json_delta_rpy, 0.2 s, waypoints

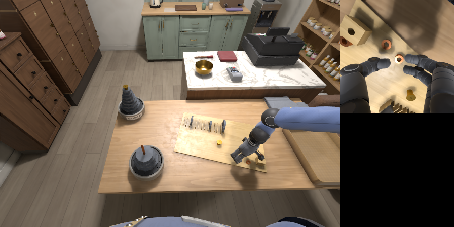R 532 -432 837, 0 0 -100, -40 92 0, 30, tips 0 -27 159, 15 26 160, -15 26 160. Base. Head 0 50. Camera 132 -9 1727, 64 1 -77, 0 -100 -1

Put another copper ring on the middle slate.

{"arm": {"position": {"x": -2.0, "y": 2.0, "z": -10.0}, "rotation": {"roll": -0.1, "pitch": 0.1, "yaw": -0.1}, "thumb": {"thumb_x": 0.0, "thumb_y": 0.2, "thumb_z": -0.1}, "index": {"index_x": 0.0, "index_y": 0.8, "index_z": 0.3}, "middle": {"middle_x": 0.0, "middle_y": 0.6, "middle_z": 0.1}}, "base": {"forward": 0.3, "left": -0.4, "turn_left": 0.0}, "head": {"pan": 0.3, "tilt": 0.0}}
